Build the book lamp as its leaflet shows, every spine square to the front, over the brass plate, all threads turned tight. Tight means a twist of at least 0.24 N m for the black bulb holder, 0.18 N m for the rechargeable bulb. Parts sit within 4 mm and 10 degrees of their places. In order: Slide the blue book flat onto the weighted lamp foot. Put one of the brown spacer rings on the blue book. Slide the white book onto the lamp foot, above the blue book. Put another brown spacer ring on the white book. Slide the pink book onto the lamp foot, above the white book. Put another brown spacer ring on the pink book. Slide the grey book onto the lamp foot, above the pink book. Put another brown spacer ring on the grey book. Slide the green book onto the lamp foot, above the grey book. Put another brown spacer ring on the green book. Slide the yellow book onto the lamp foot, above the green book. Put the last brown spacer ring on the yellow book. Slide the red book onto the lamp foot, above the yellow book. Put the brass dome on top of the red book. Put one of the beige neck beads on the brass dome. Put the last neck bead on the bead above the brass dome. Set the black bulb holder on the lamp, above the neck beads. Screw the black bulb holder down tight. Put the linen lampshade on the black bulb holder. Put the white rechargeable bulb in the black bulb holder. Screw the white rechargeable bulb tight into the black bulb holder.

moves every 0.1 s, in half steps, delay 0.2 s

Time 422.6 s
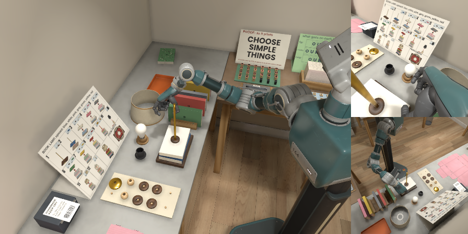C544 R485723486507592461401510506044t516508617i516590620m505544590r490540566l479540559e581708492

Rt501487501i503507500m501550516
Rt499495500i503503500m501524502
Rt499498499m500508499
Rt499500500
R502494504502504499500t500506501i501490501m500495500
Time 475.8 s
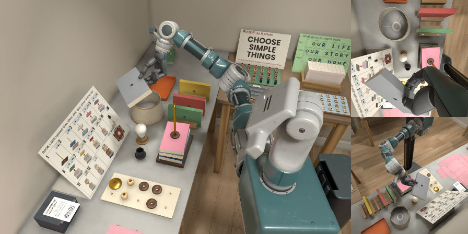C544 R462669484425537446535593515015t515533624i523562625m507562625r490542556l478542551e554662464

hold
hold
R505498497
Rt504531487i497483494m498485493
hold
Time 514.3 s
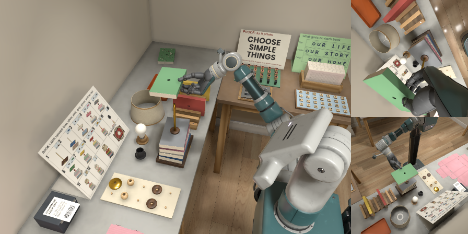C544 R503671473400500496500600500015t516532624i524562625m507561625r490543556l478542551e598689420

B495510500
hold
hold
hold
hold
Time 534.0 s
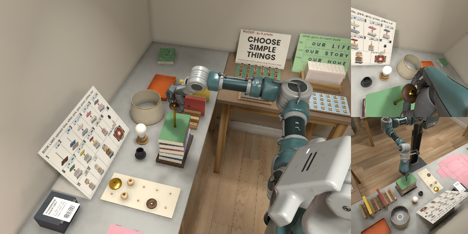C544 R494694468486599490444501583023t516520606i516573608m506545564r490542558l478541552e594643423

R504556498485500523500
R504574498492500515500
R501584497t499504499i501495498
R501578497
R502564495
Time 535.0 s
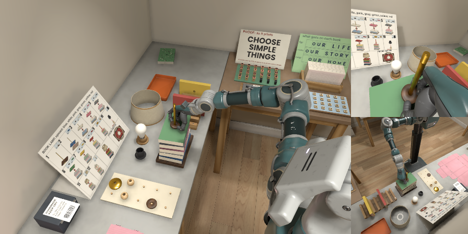C544 R494722468465591476444500583023t516521607i517572607m506545564r490542558l478541552e593646423

R500498496t500502500i500497500
Rt500500501i500499500
Rt500499500i500501500
Rt499498500i500502500
R500498496t499497500i500502500
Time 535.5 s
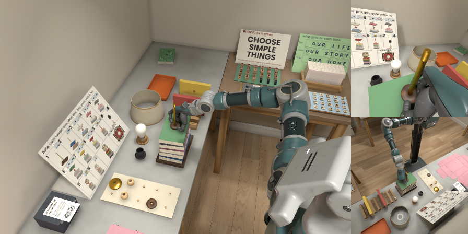C544 R494722468465591476444500583024t516520607i517573608m506545564r490542558l478541552e593646423

Rt499497500i500503499
Rt499495502i499505502m500499504r500500502l500499502
Rt500496502m500499507r500500504l500499504
R500496496m500499507r500499503l500499503
R499494494m500500505r500500502l501498503
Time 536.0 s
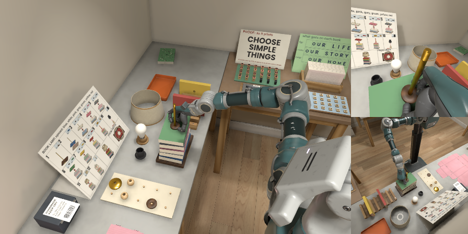C544 R494722468465591476444500583032t515514608i516579609m506544568r490542560l478540554e593646423

Rm500500503r500500502l501499503
Rm500500502r500500502
Rr500500502
Rr500500502l500500502
R504492500
R513478504r500499501
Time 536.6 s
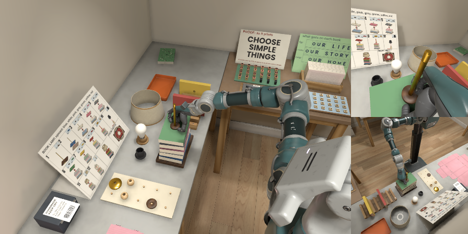C544 R494722467465591476444500583033t515514609i516580610m506543574r490541564l479539559e593646423

R527462513499502498500r500499501
R541450524498504496500
R548446538496508493500
R544448552495514489500r500500501
R533462553493516486500
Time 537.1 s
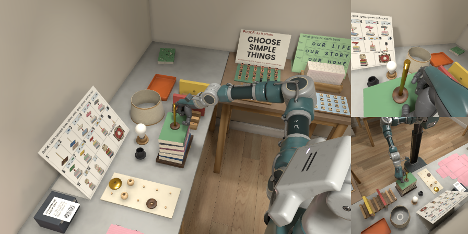C544 R502712473467591476446503584033t515514609i516580610m506543574r490540565l479539560e597639421

R521482546494514488500
R513496529496510493500
R506498512500506496500
hold
hold
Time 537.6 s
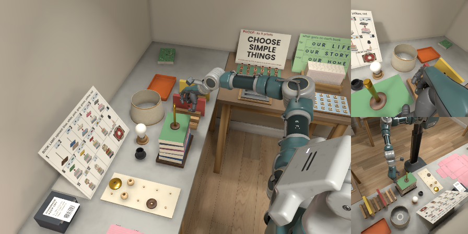C544 R507708483472593475456511589033t515514609i516580610m506543574r490540566l479539560e595641422

hold
Rt500500501i500501502m500500501
Rt501496508i500507509m500501512
Rt502488513i502516514m499510532
Rt499480513i504521511m499539546
Rt499480506i507515504m501559535
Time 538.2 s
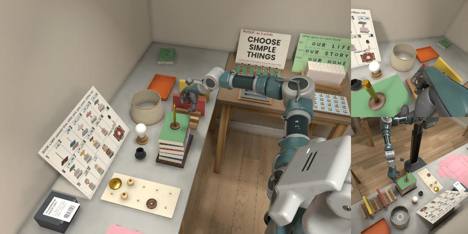C544 R507708483472593476456511589044t517508617i516590620m506545590r490540566l479539560e595641422

Rt499489500i503506500m501542515
Rt500495499i504502500m501525501
Rm500510499
hold
Rm500502500
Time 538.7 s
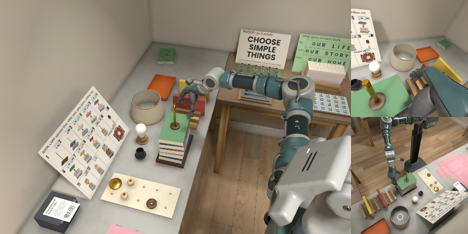C544 R507708483472593476456511589096t515488623i523606624m506604625r490540566l479539560e595641422

B501498500
B502493500
B505486500
B507479500
B509472500
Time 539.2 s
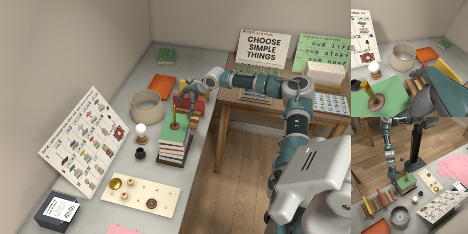C544 R507707486472593476456510589096t515488623i524605624m506606625r490540566l479539560e595642425

B511466500
B513462500
B514459500
B514457500
B514456500
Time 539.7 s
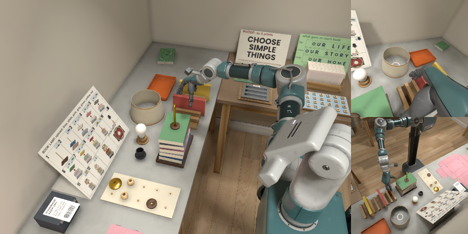C544 R506708505472593475457511589096t515488623i524605624m506606625r490540566l479539560e594642443

B514456500
B514458500
B513462500
B511467500
B509472500
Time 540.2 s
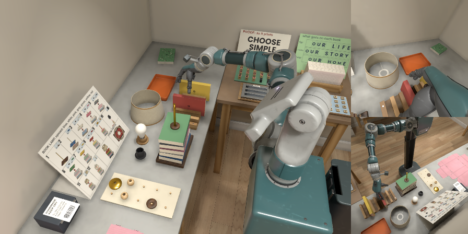C544 R506708528472593475457511589096t515488623i524605624m506606625r490540566l479539560e594641467

B507478500
B505484500
B503492500
hold
hold
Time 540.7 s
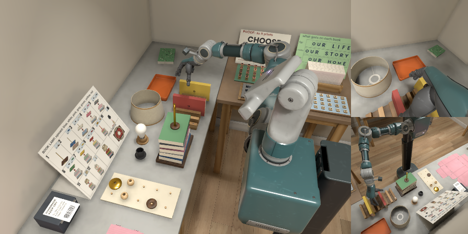C544 R505708539472593475456511589096t515488623i524605624m506606625r490540566l479539560e594641478

hold
hold
hold
hold
hold
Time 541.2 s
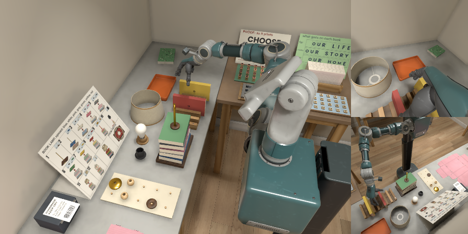C544 R505708539472593476456511589096t515488623i524605624m506606625r490540566l479539560e593641478

R502498499i500499500m500499500
R507500514500506496500t500505501i500494501m500493500
R514504533500514491500t500511501i500489501m500488500
R523510549500520487500t500512501i500487500m500488500
R530514559503526483500t499512500i500489500m500488500
R534514559504528482500t499512500i500489500m500488500
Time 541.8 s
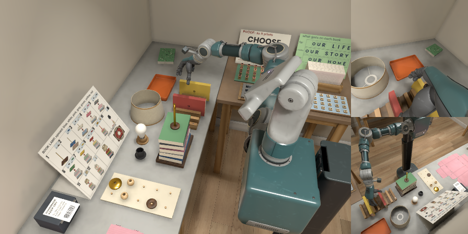C544 R507709544475594477463513592084t516496624i524595626m506597625r490540566l479539560e591646479

R535512552506530481500t500512500i500488500m500488500
R535510543506532481500t500512500i500489500m500488500
R536510536509532482500t500511500i500488500m500488500
R532510528510530484500t500510500i500489500m500488500
R530508523510530484500t500509500i500494500m500495500
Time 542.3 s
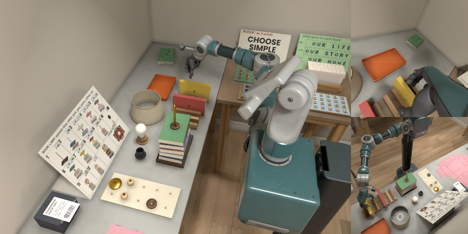C544 R515712557484597484487514598050t515513625i524578625m506579625r490540566l479539560e585655481

R523510515511530486500t500503500i500497500m500496500
R519510511511530486500t500504500
R513510504510526488500t501506499i500495499m500496499r500500499l500500499
R507508501509522491500t500502500i500499500m500499500r500500499l501500500
R504508498507516492500r499500500
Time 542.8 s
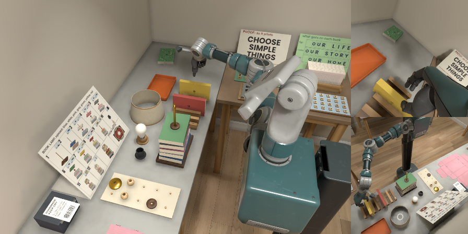C544 R523716564496600496518505598027t515525625i524568626m506568625r490540566l479539560e579663481

R503506496504510496500r500500501
hold
R503498496502502499500
hold
hold
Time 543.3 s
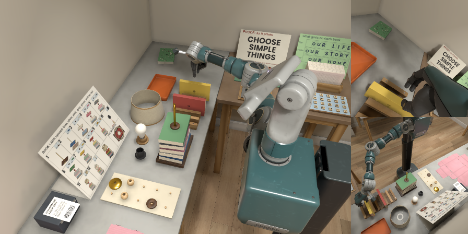C544 R523718565500600500529500596025t515526625i524567626m506567625r490540566l479539560e577665481

hold
hold
R504500496
hold
hold
hold
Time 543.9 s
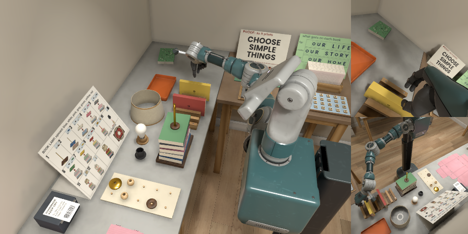C544 R523718565500600500529500596025t515526625i524567626m506567625r490540566l479539560e577665481

R501514493
R500532491
R498542492500498500500
R498542492
R499538494
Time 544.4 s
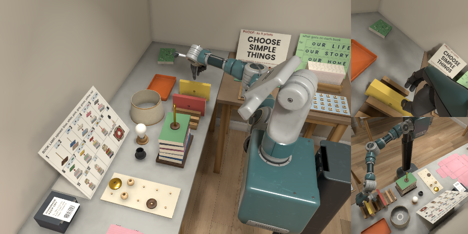C544 R523724564500600500528500596025t515526625i524567626m506567625r490540566l479539560e577667481

R502532495
R503526496
R503524496
hold
hold
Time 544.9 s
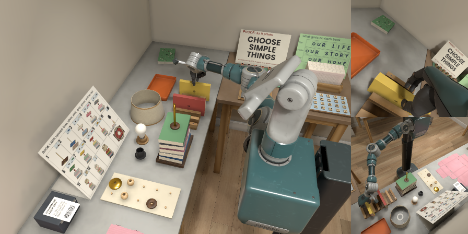C544 R523732564500600500528500596025t515526625i524567626m506567625r490540566l479539560e576669481

R503498496500500500500
hold
Rt500504500i500497500m500497500
Rt500506500i500494500m500495500
R501498497t500506500i500494500
Rt500503500i500494500m500495500
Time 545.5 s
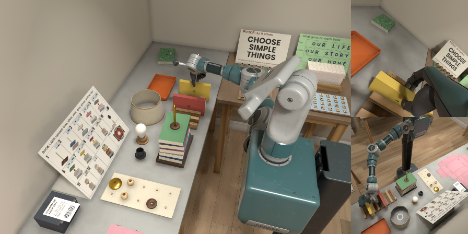C544 R523733564501600500528500596020t515529625i524564626m506564625r490540566l479539560e575670480

Rt501513496i499494498m500495498r500500499l500500499
Rt503526490i498489495m500490495r500500497l500500498
Rt504534485i497485494m499487493l501500497
Ri497484493m499485492r500500497
R502498495t504532485i497482493r500500497l501500497
Rr500500497
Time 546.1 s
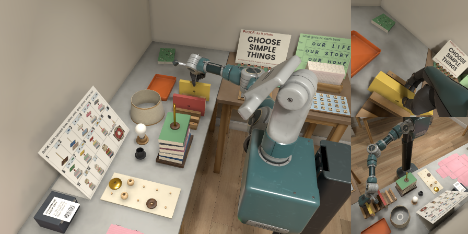C544 R523733564501600500528500596015t515533624i523563626m506563625r490540564l479539557e575671480

R503498496r500500497l500500498
Rr500500497l500500498
hold
R503494496r500501498l500501498
R503472496
R501444497
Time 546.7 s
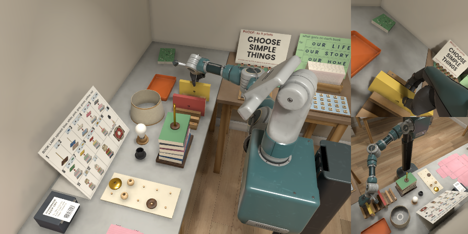C544 R523734564501600500528500596015t515533624i523562625m506562625r491540559l479539553e575670480

R500414496r499501499l500501499
R502398495
R503388496
R501394497498502501500r500501499l500501499
R497416495493510504500
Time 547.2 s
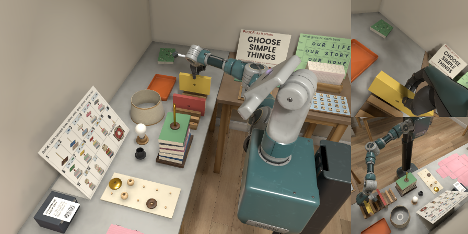C544 R523718564501600500528500596015t515533624i523562625m506562625r490541557l479541552e578665481

R492442488487518505500
R479466477481524507500
R468480467478528509500
R461488459477530512500
R458490456476530514500
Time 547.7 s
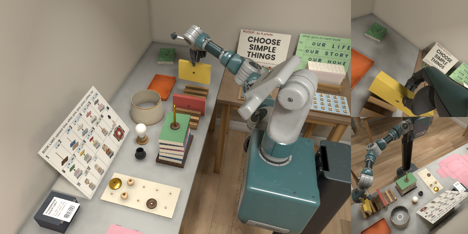C544 R519699561495599490541512591015t515533624i523562625m506562625r490542556l478542551e566665482

R455490455476528514500
R452488455475526517500e444486495
R451484455476526519500
R452480457479526520500
R450478458480526522500
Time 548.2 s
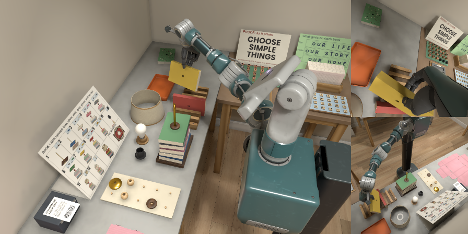C544 R506697549477593471559537572015t515533624i523562625m506562625r490542556l478542551e553664481

R452476462478526522500
R454474463479526524500
R455470464480524526500
R457466468482524527500
R455464469482524527500
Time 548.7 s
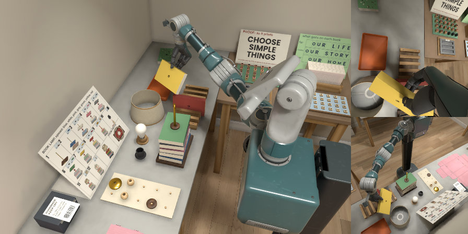C544 R491691540452580463563561548015t515533624i523562625m506562625r490542556l478542551e545662479

R459464472485524528500
R461462475486524530500t503532485r500501500
R464462478486524530500
R465462480487524531500
R467464483489524532500
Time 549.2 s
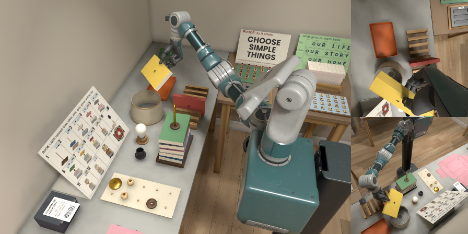C544 R480682534429562466555579527015t515533624i523562625m506562625r490542556l478542551e543663479

R470466486489522532500
R474470488491522531500e514530497
R476476492492522533500
R481484494495524534500
R483492493497522533500
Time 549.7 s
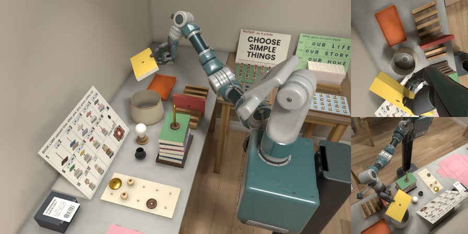C544 R469672531408534480533594507015t514533624i523562625m506562625r490543556l478542551e546673478

R486506494498522532500
R490516494497520530500
R497522495499516525500
R500520496500510518500
R503512496500506509500
